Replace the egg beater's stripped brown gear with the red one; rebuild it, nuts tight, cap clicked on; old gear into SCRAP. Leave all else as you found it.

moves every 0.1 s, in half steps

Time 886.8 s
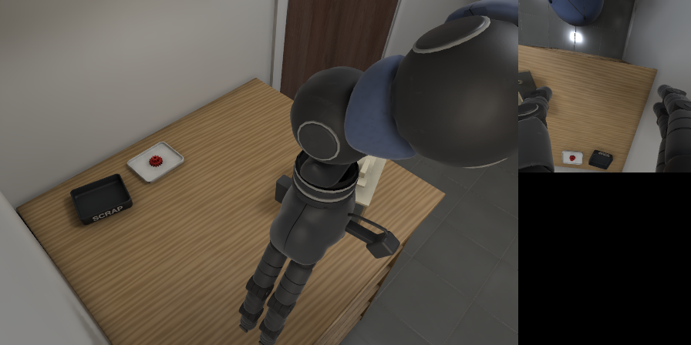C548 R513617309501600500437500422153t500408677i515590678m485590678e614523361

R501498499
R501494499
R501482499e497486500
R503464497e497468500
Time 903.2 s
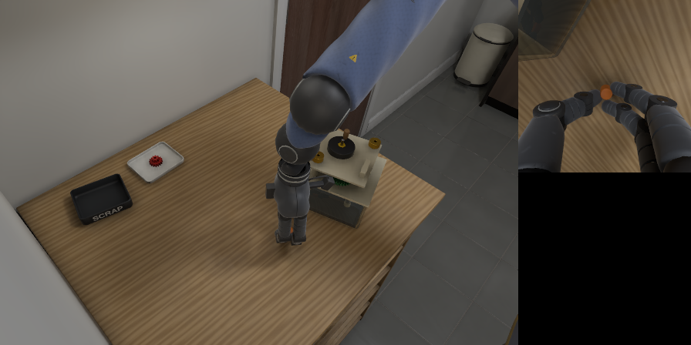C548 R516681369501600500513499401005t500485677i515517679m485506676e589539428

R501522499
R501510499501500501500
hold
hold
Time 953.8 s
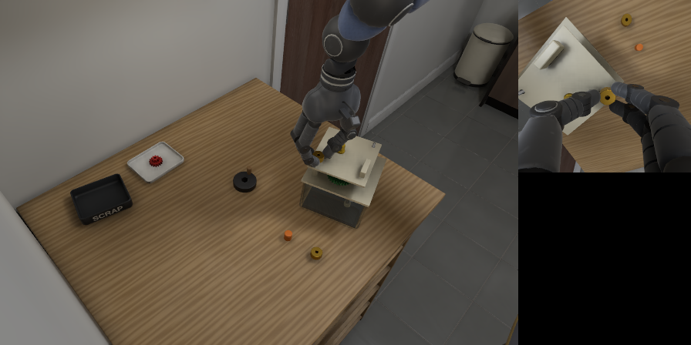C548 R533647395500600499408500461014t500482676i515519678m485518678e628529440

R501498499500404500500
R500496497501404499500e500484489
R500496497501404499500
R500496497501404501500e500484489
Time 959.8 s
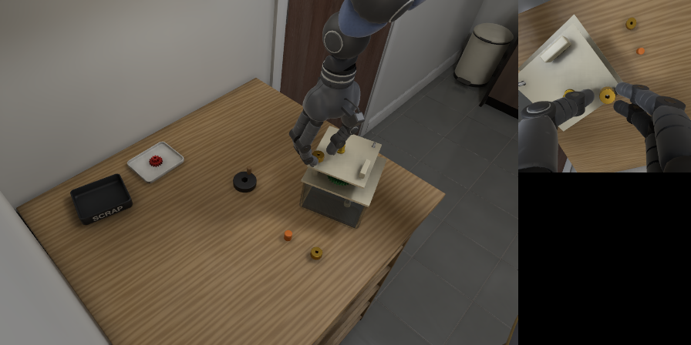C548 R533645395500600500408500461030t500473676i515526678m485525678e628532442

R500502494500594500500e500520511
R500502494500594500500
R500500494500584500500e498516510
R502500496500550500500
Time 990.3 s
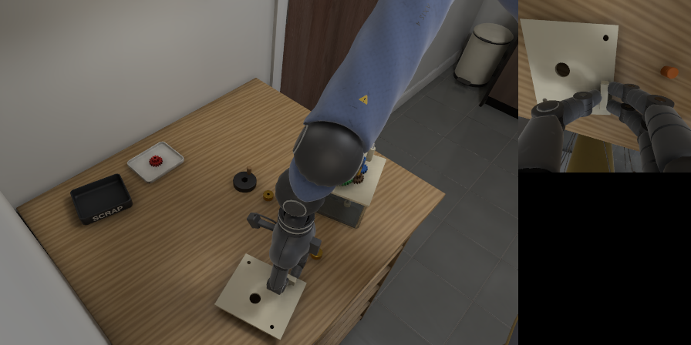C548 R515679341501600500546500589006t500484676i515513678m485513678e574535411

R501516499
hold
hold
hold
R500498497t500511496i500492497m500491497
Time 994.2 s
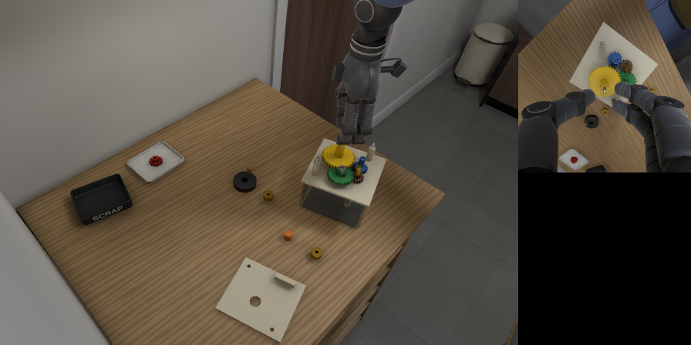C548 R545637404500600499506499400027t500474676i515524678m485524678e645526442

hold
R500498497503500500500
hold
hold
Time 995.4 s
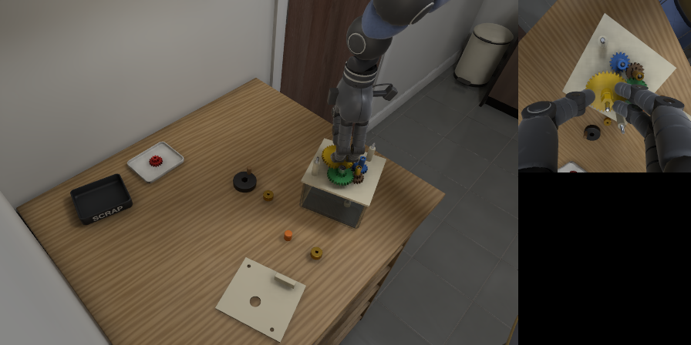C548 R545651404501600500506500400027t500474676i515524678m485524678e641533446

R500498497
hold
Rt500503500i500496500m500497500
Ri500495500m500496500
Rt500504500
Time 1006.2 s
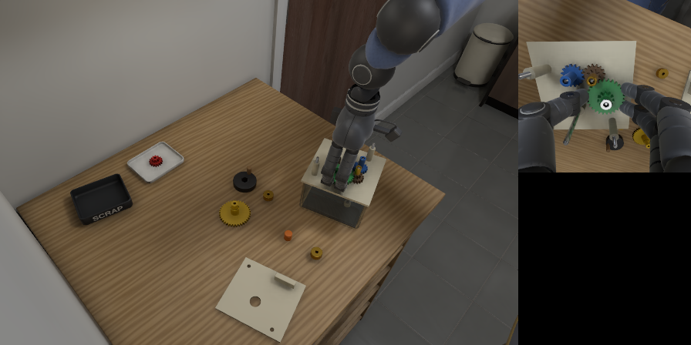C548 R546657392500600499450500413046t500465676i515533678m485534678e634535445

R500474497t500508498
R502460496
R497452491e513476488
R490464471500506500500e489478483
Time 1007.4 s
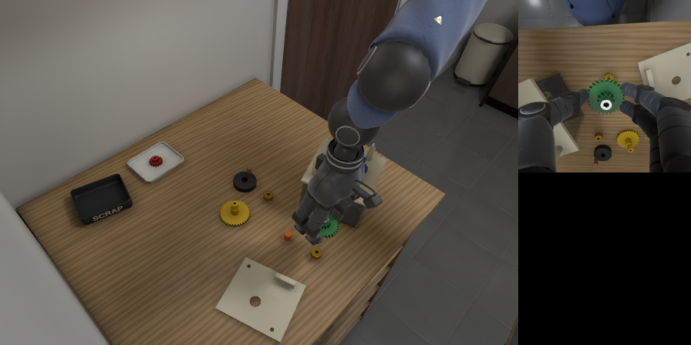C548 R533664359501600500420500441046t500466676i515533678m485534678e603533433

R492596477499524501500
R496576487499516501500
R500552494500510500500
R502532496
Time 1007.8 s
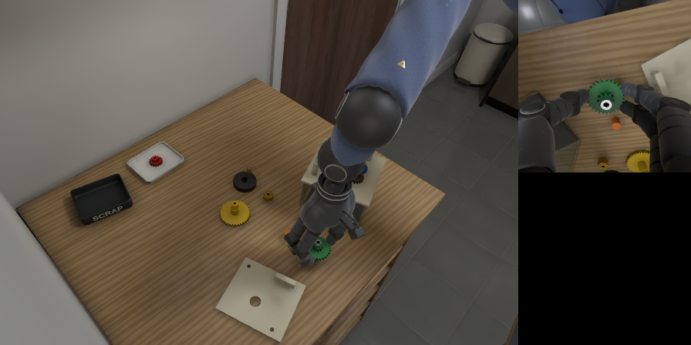C548 R532679357501600500413501450046t500466676i515533678m485534678e593545434

R502522496
hold
hold
R499498499
hold
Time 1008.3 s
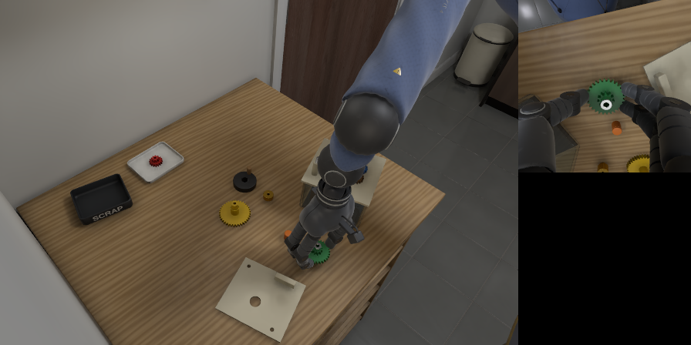C548 R532681357501600500414500450046t500466676i515533678m485534678e591547434

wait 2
Rt500504499i500497499m500496499
Rt500501500i500499500m500499500
Rt500498500i500502500m500502500
Rt500497500i500503500m500503500
Rt500496500i500504500m500504500
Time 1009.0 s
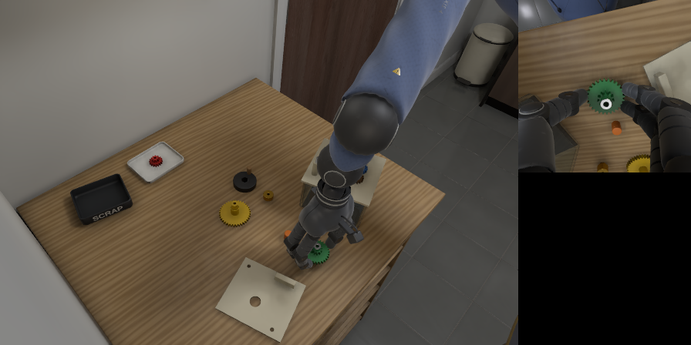C548 R532682357501600500414500450051t500463676i515535678m485536678e591547434

Rt500494500i500507500m500506500
hold
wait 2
Rt500499500
hold
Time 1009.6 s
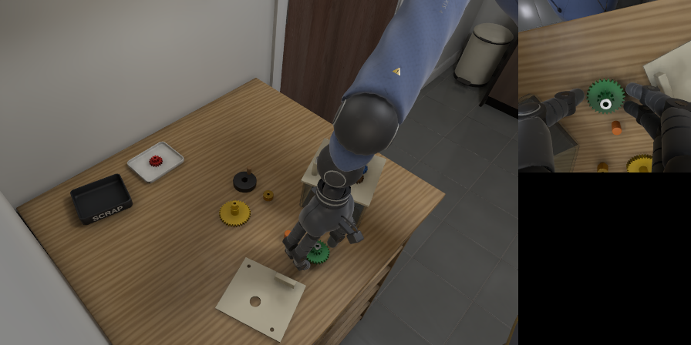C548 R532682357501600500414500450062t500457676i515541678m485542678e591547434

hold
R501492499
R501480499
R502462496e518476499
R502442496e527464497
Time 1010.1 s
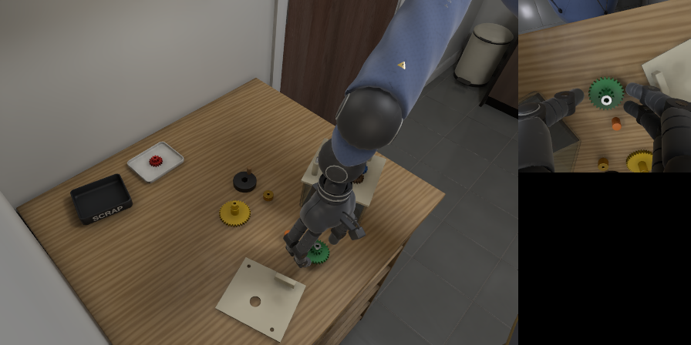C548 R533678357501600499414500450062t500457676i515541678m485542678e593544434

R500430497e533458497
R500426497e534458495
R500438497e528466495
R500456497e521476496
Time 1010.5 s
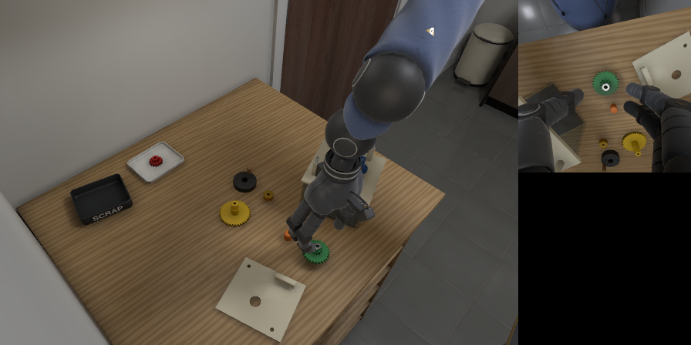C548 R533663357500600500414500450062t500457676i515541678m485542678e600535432

R500476497500500500500
hold
R500496497
hold
hold
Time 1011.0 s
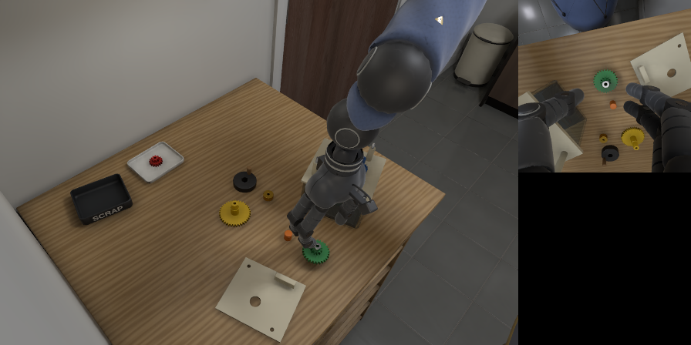C548 R532660357500600499414500450062t500457676i515541678m485542678e602533431

Rt500497501i500503500m500502500
Rt500485504i500514503m500514503
Rt500471504i500532503m500532503
Rt500458500i500537501m500537501
Ri500535497m500535497
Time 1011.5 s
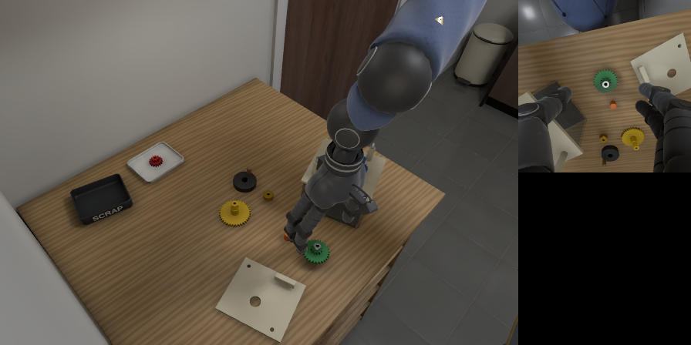C548 R533660357500600499414500450116t500430681i515569682m485569682e602533431

Rt500480497i500522496m500522496
Rt500491497
Rt500494498
hold
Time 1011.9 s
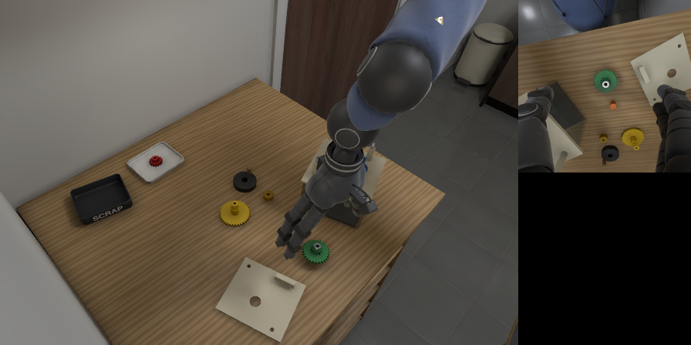C548 R533660357500600499414500450153t500409677i515590678m485590678e602533431

R500492497500498500500t500507500i500492500m500492500
R500480497500494500500t500513500i500488500m500488500
R503460503500484500500i500489500m500489500
R508440509500470500500t500509499i500490499m500490499
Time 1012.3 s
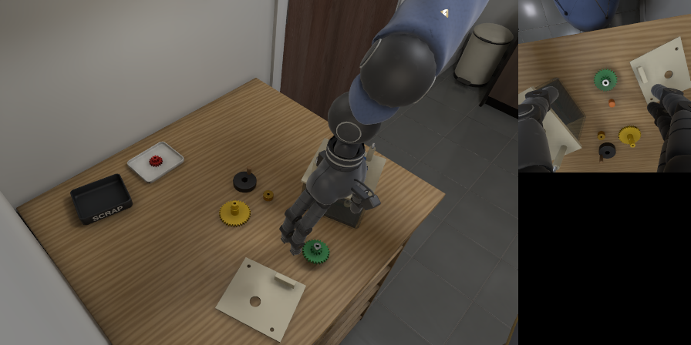C548 R533656357500600499417500445138t500419677i515579679m485579679e604531431

R516428523501458501500t500507499i500489499m500489499e558460500
R526430539501448499500t500507500i500489500m500489500e573460505
R535442555501440499500t500506500i500488500m500488500e583472515
R543458569501432499500t500507500i500487500m500488500e593486525
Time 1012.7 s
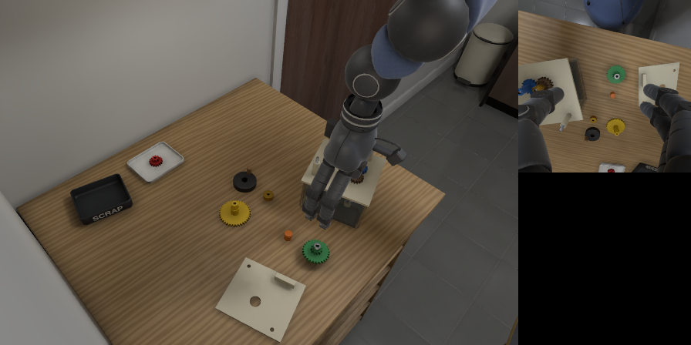C548 R538642366500600499444500417117t500427677i515567678m485567678e620522433

R548472581501430499500t500507500i500488500m500488500e595496528
R552484588501430499500t500508500i500488500m500488500e598506531
R548496581501438499500t500509500i500488500m500488500e584514531
R542508568503452500500t500509500i500488495m500488496e566518526
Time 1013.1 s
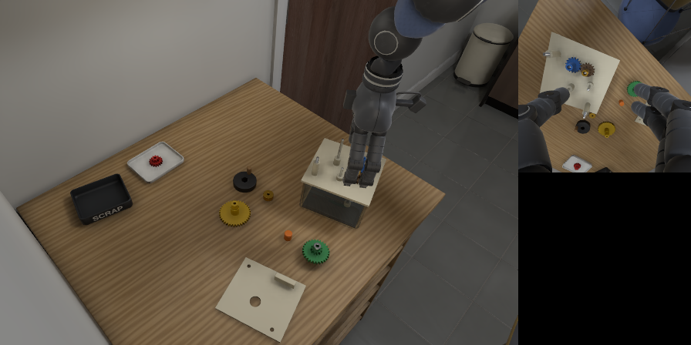C548 R549638385500600499491499400093t500436677i515552678m485552678e641523439

R528516545503470500500t500510500i500488490m500488490e540518520
R514520520501484499500t500510500i500487483m500487484
R504516504501492499500t500509500i500489487m500488486
Rt500511493i500489491m500489491
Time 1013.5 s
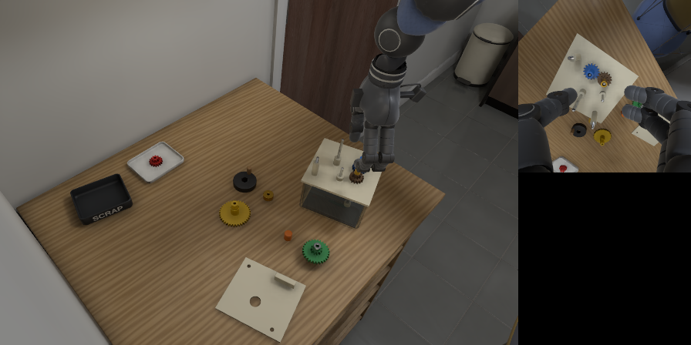C548 R553642392500600499507499400065t500448677i515535663m485535663e646526442

R502500496t500512488i500490497m500490496
Rt500512485i500489499m500490499
Rt500513488i500495500m500495500
Rt500510492i500495500m500495500
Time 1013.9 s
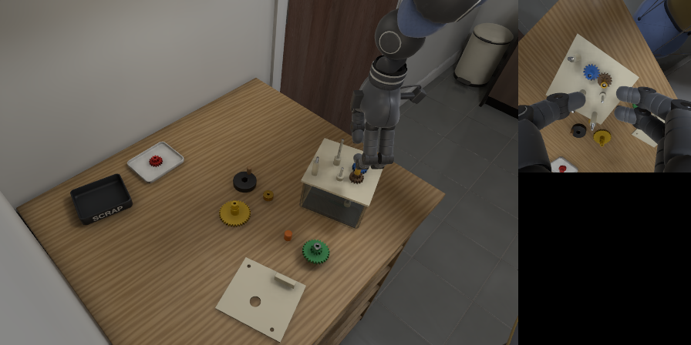C548 R553642392500600499507499400038t500464662i515524660m485524660e646526442

Rt500508497m500497500
Rt500505499m500497500
Rt500505500
Rt500503500m500499500
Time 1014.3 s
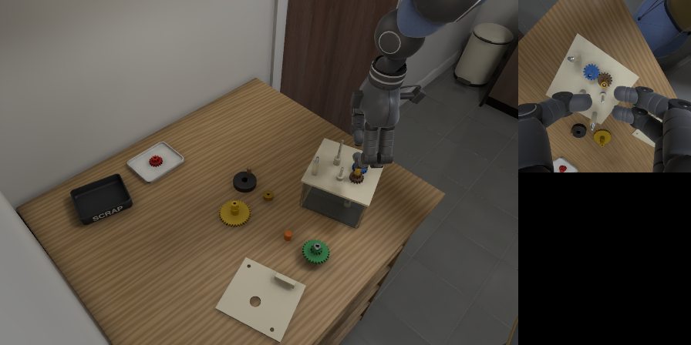C548 R553643392500600499507499400027t500472658i515521660m485521660e646526442

R499506499t500501500
R499516499t500501500i500499500m500499500
R499532499t500505498i500496499m500496499
R500544497t500501500i500500501m500500501
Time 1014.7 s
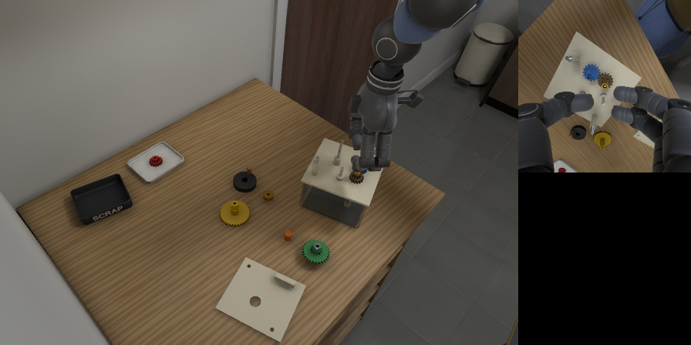C548 R553647392500600500508499400023t500475658i515520660m485520660e644528443

R500546497t500504499i500498499m500498499e484524512
R500542497t500501501i500502500m500502500e487520510
R502532496i500501500
R502522496
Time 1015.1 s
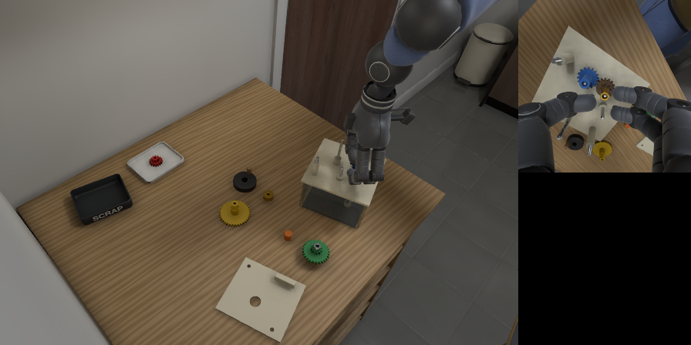C548 R553656392501600500508499400020t500477658i515520659m485520660e640533445

R500510497
hold
hold
Rt500502500i500499500m500499500
Rt500505500i500495500m500496500
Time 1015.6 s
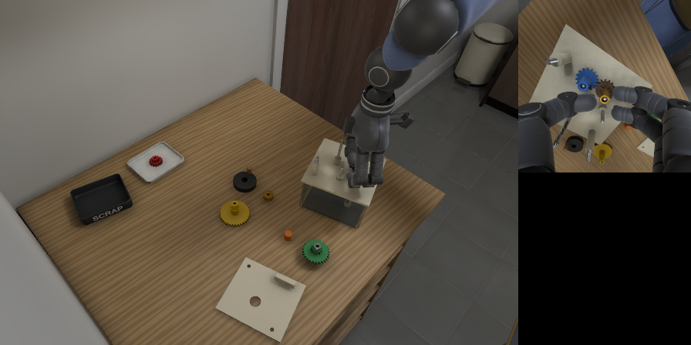C548 R553658392500600500507500400020t500478658i515520660m485520660e640534446

Rt500505500
Rt500504500i500495500m500496500
R500498497t500503500i500495500m500495500
Rt500503500i500495500
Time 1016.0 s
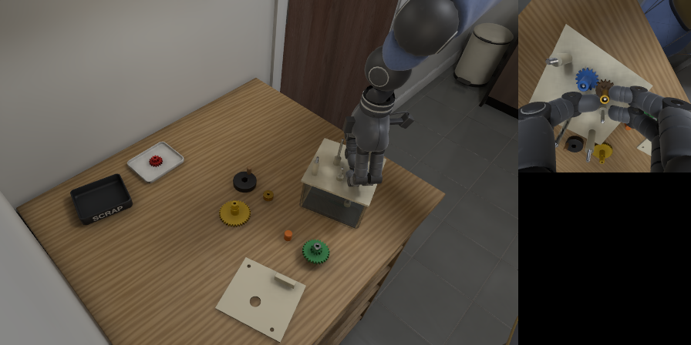C548 R553658392500600500507500400009t500483659i515514660m485515660e640534446

Rt500503500i500495500m500496500
Rt500499500i500500501m500495500
Ri500501500
Rm500495500
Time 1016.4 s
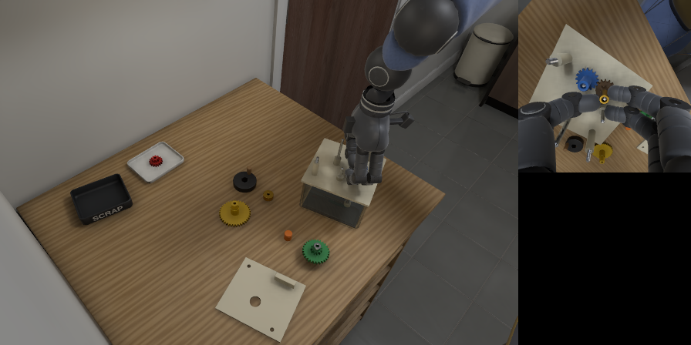C548 R553658392500600500507500400007t500483659i515513661m485510660e640534446

Rt500501499i500498499m500501500
Rt500503499i500497499m500500499
hold
hold
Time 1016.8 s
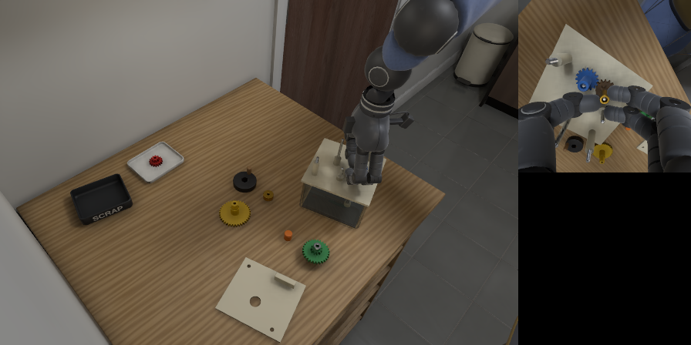C548 R553658392500600500507500400005t500484658i515512660m485510659e640534446

R500486497
R500470497i500497499
R500450497
R499432496e525468482
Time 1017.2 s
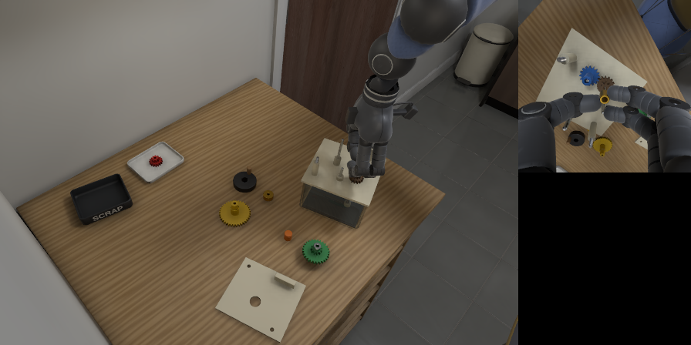C548 R553650392500600499507499400004t500484658i515512661m485510659e642531445

R489414491e518456472
R474406486
R453418479
R430440470
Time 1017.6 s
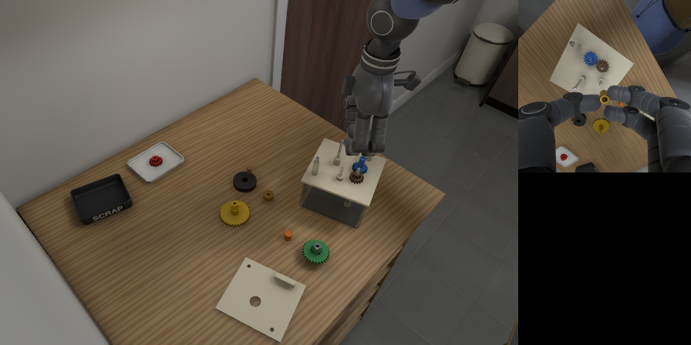C548 R545632389500600499507499400004t500484658i515512661m485510659e642522438

R411472463501500499500e416478463
R401498459e402488463
R406520459e402506472
R412538462e404520480
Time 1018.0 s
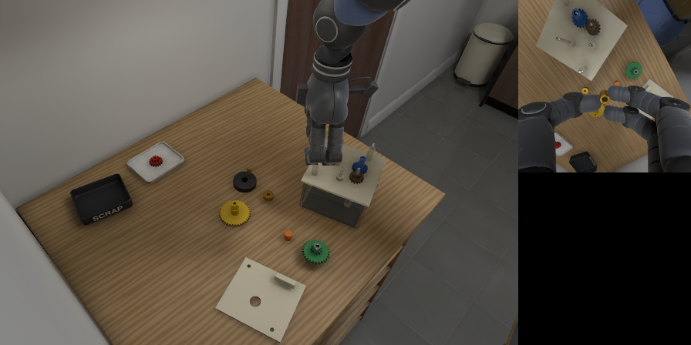C548 R524634381501600500507500400004t500484658i515512661m485510659e621518430

R423556468e411532487
R434572471e417542493
R447586476e424552501
R457596480e432558506
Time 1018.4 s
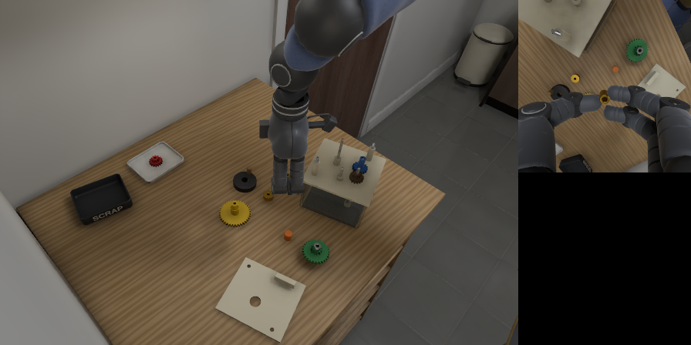C548 R510650375502600500507500400004t500484658i515512661m485510659e602526426

R467608485e437566509
R475614488500502503500e444572514
R486614491e451574516
R492608494e458572517
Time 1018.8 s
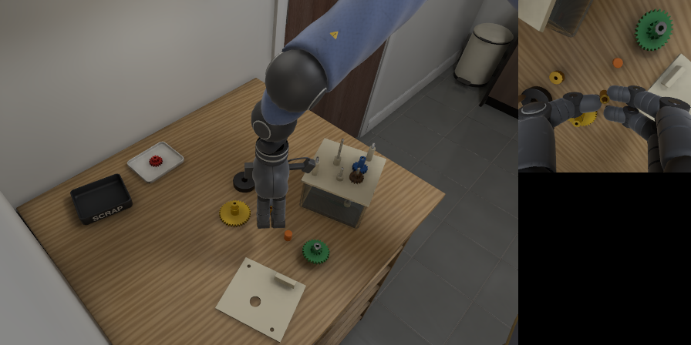C548 R505675373501600500507500400004t500484658i515512661m485510659e588540427

R499586496e470560515
R502560496e483542511
R501536499
R501524499
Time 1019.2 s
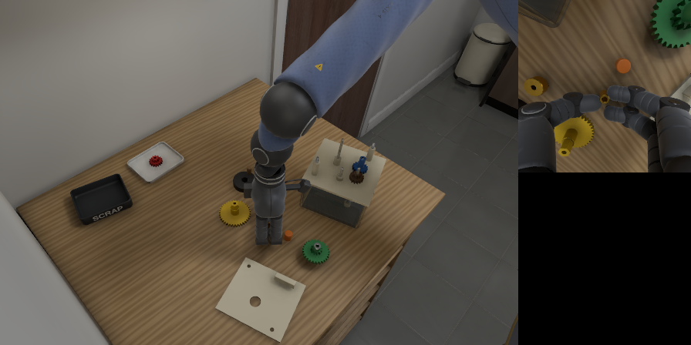C548 R505687373501600500507500400004t500484658i515512661m485510659e583549429

R501510499
hold
R500498497
hold
Ri500498499
Rt500501500i500499500
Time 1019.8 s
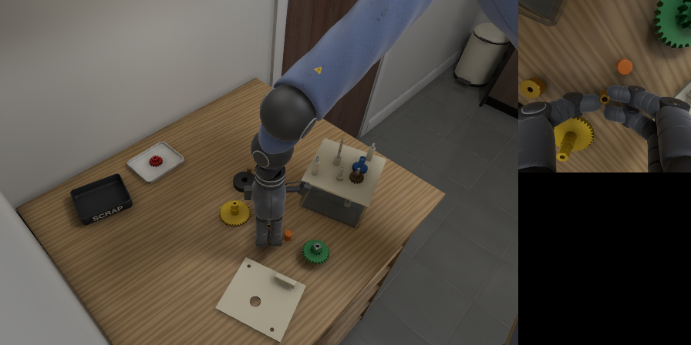C548 R505689373500600500507500400004t500484658i515512661m485510659e583550429

Rt500499500i500501500m500501500
Rt500497500i500502500m500503500
Rt500496500i500504500m500504500
Rt500495500i500505500m500505500
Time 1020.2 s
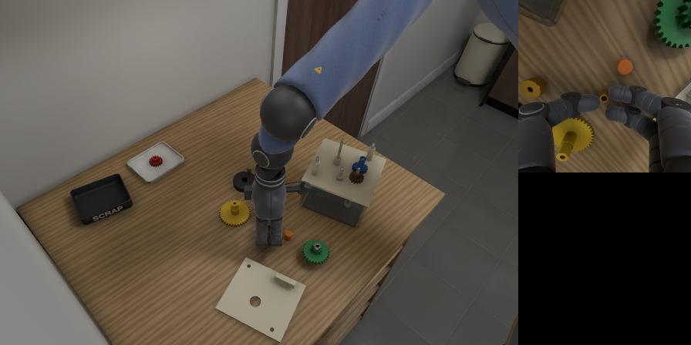C548 R505689373500600500507500400010t500481658i515515661m485512659e583550429

Rt500491501i500511500m500512501
Rt500493500i500509499m500511501
Rm500509501
hold
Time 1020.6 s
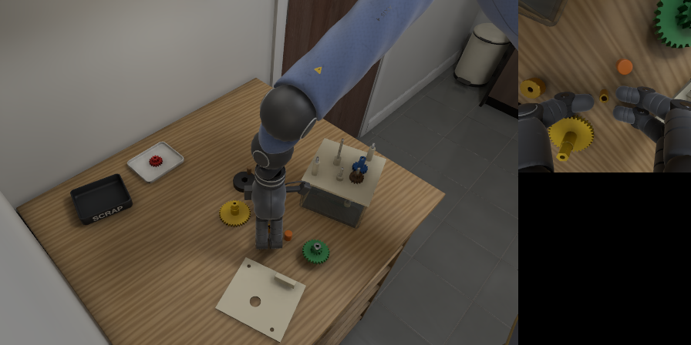C548 R505689373500600500507500400028t500474658i515524660m485524660e583550429

hold
Rm500501500
R500494497
R500482497
R501466499500498500500
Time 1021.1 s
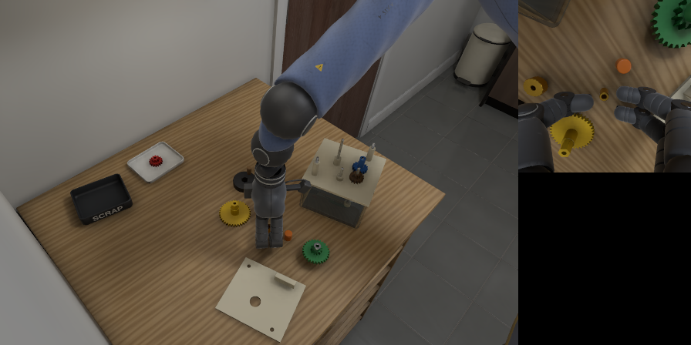C548 R505686373500600500507500400029t500473658i515525660m485525660e583549429

R503440497500490500500
R506416497500482500500e529444490
R514398500500470500500e540432487
R524390505501462499500e554428490
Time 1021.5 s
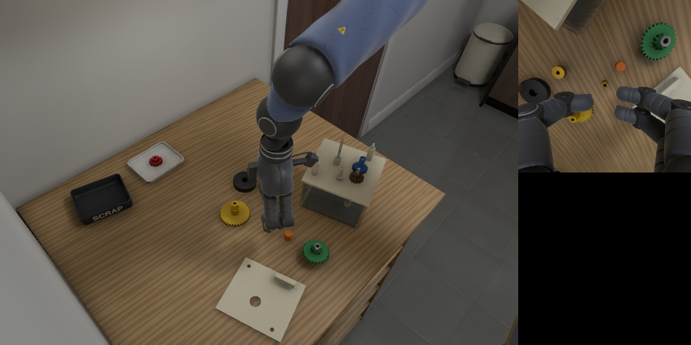C548 R507668374500600500524500403029t500473659i515525660m485525660e591537428

R536398512501460499500e564434495
R548408516501458499500e571440499
R560420520500456497500e578450507
R570430525500454497500e587456511
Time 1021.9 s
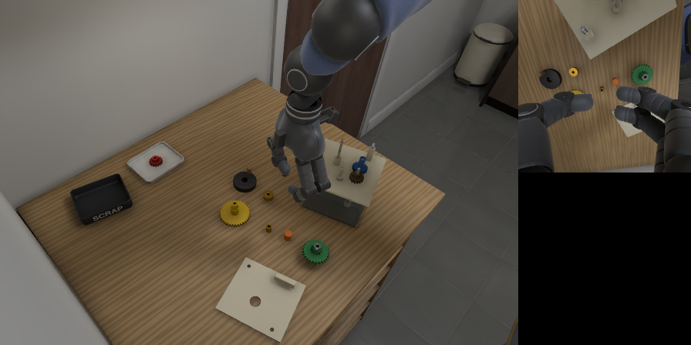C548 R517650377500600500551500414029t500473659i515525660m485525660e607524427

R583444529501454499500e596464517
R594458533501454499500e603474522
R602470536500454497500e610484526
R604480537500458497500e609496529
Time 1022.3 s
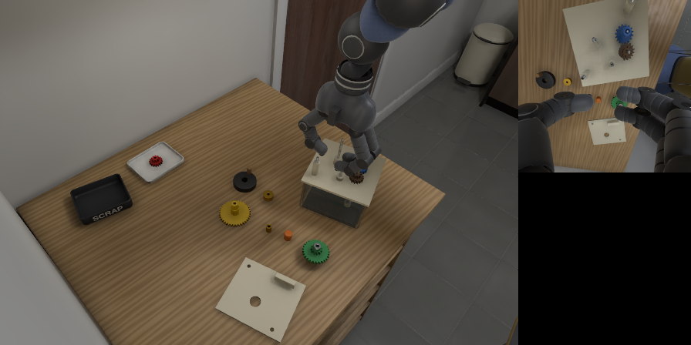C548 R539640386500600500580500440029t500473659i515525660m485525660e630517432

R597492535500466497500e601504529
R580502529500474497500e580510524
R550510519501484499500
R522514506501492499500
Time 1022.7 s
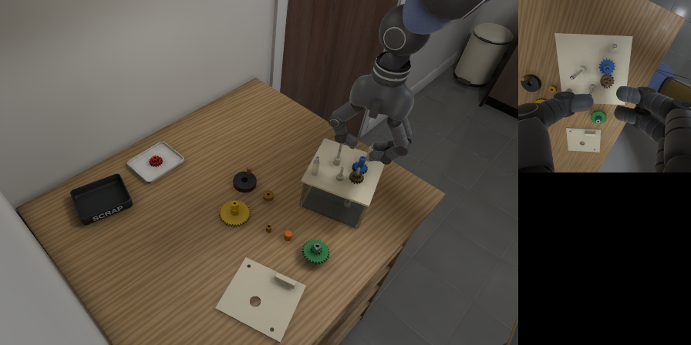C548 R554641392499600500589501455029t500473659i515525660m485525660e648518437

R506510497
hold
hold
hold
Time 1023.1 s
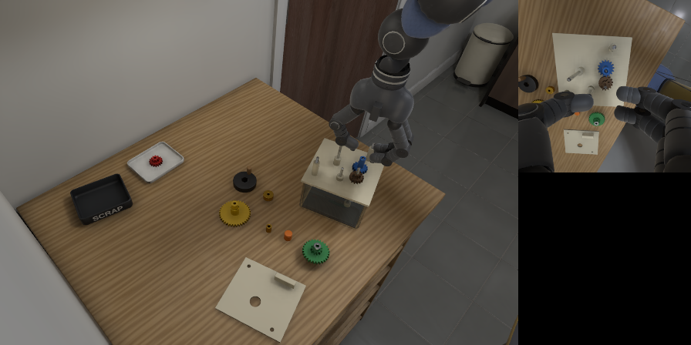C548 R554642392500600500589500455029t500473659i515525660m485525660e648519437

R503512497
R501530499
R500546497
R500556497e478528518
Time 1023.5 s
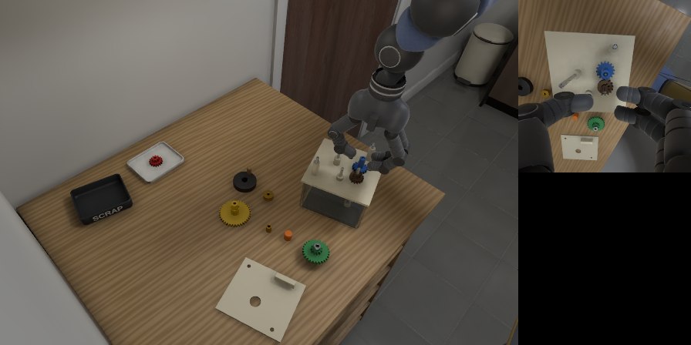C548 R555648392500600500589500455029t500473659i515525660m485525660e645522439

R500558497e477528516
R502550496e481530518
R502538496e487526515
R500524497
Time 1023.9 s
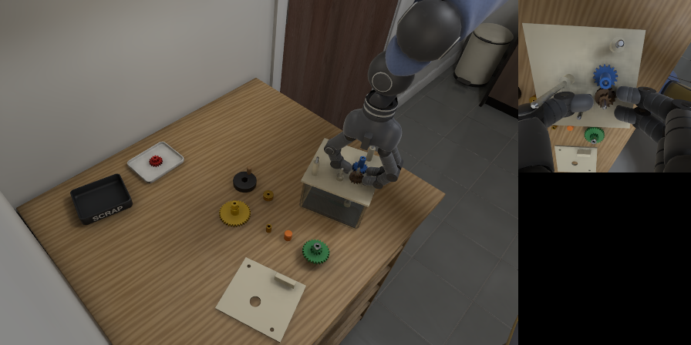C548 R555661392501600500589500455029t500473659i515525660m485525660e640527442

R500510497
hold
hold
hold
Rt500505500i500495500m500495500
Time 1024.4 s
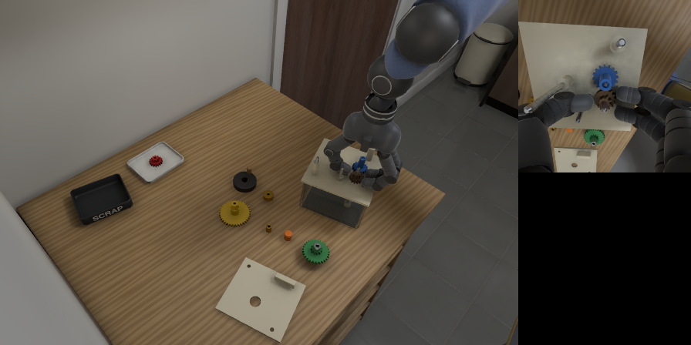C548 R555662392500600500589500455029t500473659i515525660m485525660e639528442

hold
Rt500505500m500495500
Rt500503500i500495500m500495500
Rt500498500i500495500m500495500
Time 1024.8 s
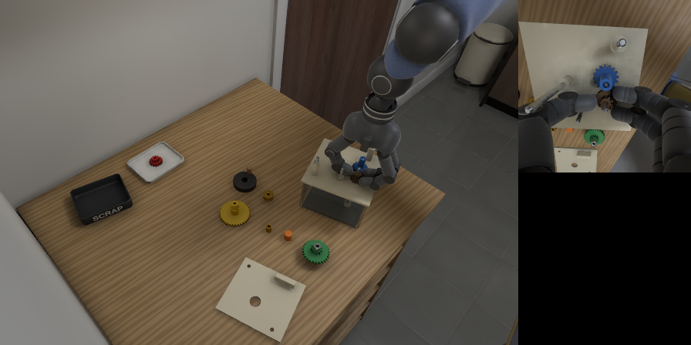C548 R555662392500600500589500455019t500478659i515520660m485519660e639528442

R500498497t500499500i500499500m500499500
Rt500501498m500499499
Rt500505497i500500498m500499498
Ri500498498m500498498
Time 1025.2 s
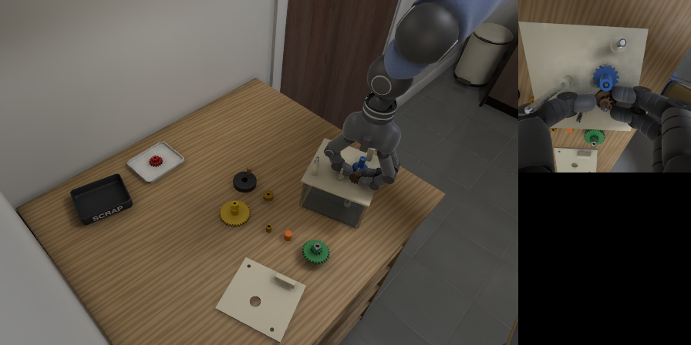C548 R555662392500600500589500455019t500477658i515519660m485519660e639528442

Rt500503499i500498499m500499499
R500492497t500503499i500496499m500497499
R500480497
R500464497t500504499
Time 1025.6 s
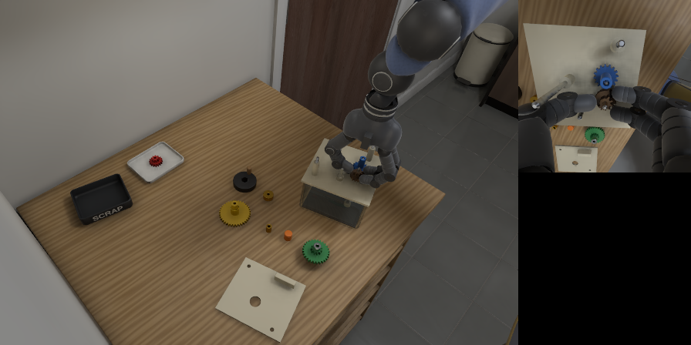C548 R555659392500600500589500455019t500477658i515519660m485519660e640527442

R500450497
R497442497e525474485
R490444495500498500500e517474484
R468450495501496501500m500497499e495478483
